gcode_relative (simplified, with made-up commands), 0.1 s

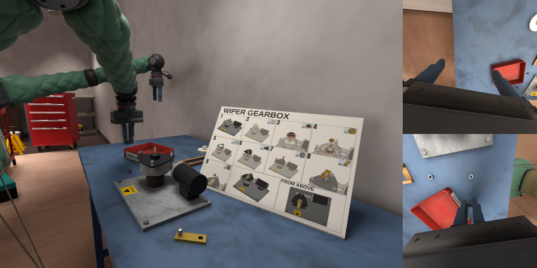R 597 -105 978, 0 -1 -100, -97 -23 1, 12. L 809 276 1123, 0 0 -100, 0 -100 0, 110. Camera 518 -903 1183, 44 87 -22, 90 -44 3

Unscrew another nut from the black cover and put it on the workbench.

T1 G91 G1 X-2.2 Y3.5 Z-18.1 A0.1 B-0.2 C-9.6 S7.4
